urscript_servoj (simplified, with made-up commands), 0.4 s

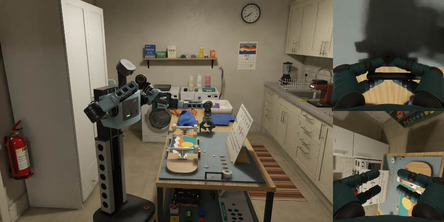R joints 111 59 -74 115 -109 86 33, 541 -227 392, 79 0 -61, -57 -36 -74, 30, tips 19 -23 109, 19 23 109, -19 23 109, -19 -23 109. L joints 53 53 -39 58 62 -95 18, 528 502 23, 0 0 -100, -92 -39 0, 15, tips 19 16 109, 19 -15 108, -19 -15 108, -19 15 108. Torso joints 693. Base. Camera 1164 -1394 738, -46 85 -26, 88 47 -1
right: servoj([1.9368, 1.0371, -1.2884, 2.0122, -1.9009, 1.5071, 0.5732])
right: rq_move(187)
right: set_thumb([0.019, -0.023, 0.109])
right: set_index([0.019, 0.023, 0.109])
right: set_middle([-0.019, 0.023, 0.109])
right: set_ring([-0.019, -0.023, 0.109])
left: servoj([0.9337, 0.9329, -0.6893, 1.0197, 1.0776, -1.6558, 0.3059])
left: rq_move(222)
left: set_thumb([0.019, 0.016, 0.109])
left: set_index([0.019, -0.015, 0.108])
left: set_middle([-0.019, -0.015, 0.108])
left: set_ring([-0.019, 0.015, 0.108])
set_torso([0.693])
set_base([0.000, 0.000, 0.0000])

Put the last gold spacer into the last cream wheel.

right: rq_move(186)
right: set_thumb([0.019, -0.023, 0.108])
right: set_middle([-0.019, 0.023, 0.110])
left: servoj([0.9159, 0.9257, -0.6901, 1.0077, 1.0745, -1.6291, 0.3013])
left: set_index([0.019, -0.016, 0.110])
left: set_middle([-0.019, -0.016, 0.109])
left: set_ring([-0.019, 0.016, 0.110])
